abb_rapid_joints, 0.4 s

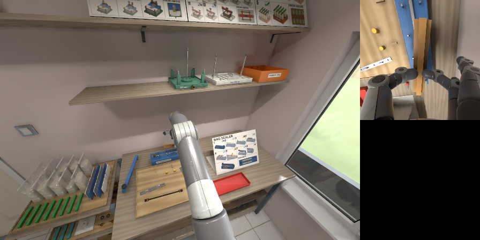R joints 0 56 -10 60 -11 75 -18, 773 -60 150, 1 0 -100, 98 -21 1, 7, tips 0 -16 157, 30 97 176, 0 14 159, -30 98 176. Torso joints 795. Base. Camera 25 131 886, 81 -25 -53, -29 -96 0
MoveAbsJ [-0.4,56.3,-10.3,60.4,-11.4,74.7,-18.4], vmax, fine, tool0;
g_MoveTo 7.0;
Set_thumb [0.0,-16.4,156.9];
Set_index [30.3,97.5,175.6];
Set_middle [0.0,13.9,159.1];
Set_ring [-30.3,97.6,175.5];
Set_torso [794.8];
Set_base [0.0,0.0,0.0];

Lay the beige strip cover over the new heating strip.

MoveAbsJ [-3.2,59.1,-7.2,60.1,-12.4,71.6,-23.4], vmax, fine, tool0;
g_MoveTo 0.0;
Set_thumb [0.0,-10.4,153.6];
Set_index [30.3,97.1,175.7];
Set_middle [0.0,2.2,152.5];
Set_ring [-30.3,97.2,175.7];
